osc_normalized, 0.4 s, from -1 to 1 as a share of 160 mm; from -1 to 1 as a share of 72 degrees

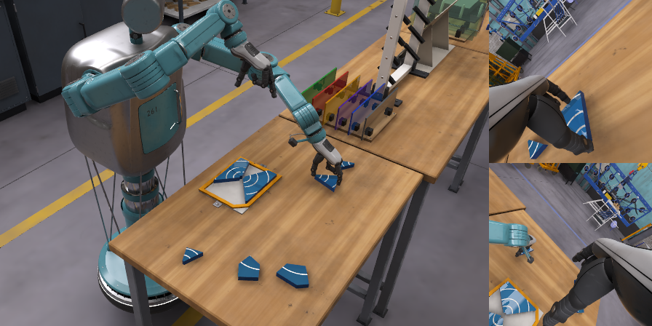R 485 16 372, 0 0 -100, 100 0 0, 72, tips 15 -12 123, 15 106 124, 6 44 75. L 692 159 34, 0 0 -100, -100 1 0, 50, tips 15 -2 125, 15 -91 126, 6 -44 65. Base. Camera 1034 -1046 1028, -38 69 -61, 87 50 3

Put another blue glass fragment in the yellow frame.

[0.000, 0.000, 0.000, 0.000, 0.000, 0.000, -0.50, 0.000, 0.000, 0.000, 0.000, 0.000, 0.000, 0.000, 0.000, 0.000, -0.365, -0.137, 0.147, -0.002, 0.000, 0.259, 0.26, 0.000, 0.000, 0.000, 0.000, 0.000, 0.000, 0.000, -0.006, -0.009, 0.000, 0.000, 0.000]
